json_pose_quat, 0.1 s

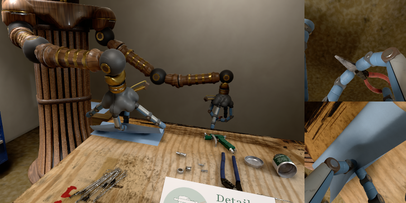R 825 62 918, -30 30 -91, 64 -65 -42, 0, tips 0 -8 177, 152 0 151, 0 12 178, -152 0 151. L 693 769 762, 0 0 -100, -92 -39 0, 12, tips 0 15 161, 115 0 177, 0 -16 161, -116 0 176. Camera 1556 -276 1269, -81 51 -30, 52 85 5
{"right": {"position": [0.825, 0.062, 0.918], "rotation": [0.198, -0.903, -0.371, 0.082], "gripper": 0.000, "thumb": [0.000, -0.008, 0.177], "index": [0.152, 0.000, 0.151], "middle": [0.000, 0.012, 0.178], "ring": [-0.152, 0.000, 0.151]}, "left": {"position": [0.693, 0.769, 0.762], "rotation": [0.000, -0.833, 0.554, 0.000], "gripper": 0.012, "thumb": [0.000, 0.015, 0.161], "index": [0.115, 0.000, 0.177], "middle": [0.000, -0.016, 0.161], "ring": [-0.116, 0.000, 0.176]}}

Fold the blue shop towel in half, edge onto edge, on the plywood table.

{"right": {"position": [0.819, 0.065, 0.933], "rotation": [0.164, -0.910, -0.374, 0.069], "thumb": [0.000, -0.003, 0.175], "middle": [0.000, -0.003, 0.168]}, "left": {"position": [0.693, 0.768, 0.763], "rotation": [0.001, -0.833, 0.554, 0.000], "gripper": 0.000, "thumb": [0.000, 0.004, 0.153], "middle": [0.000, 0.001, 0.147]}}
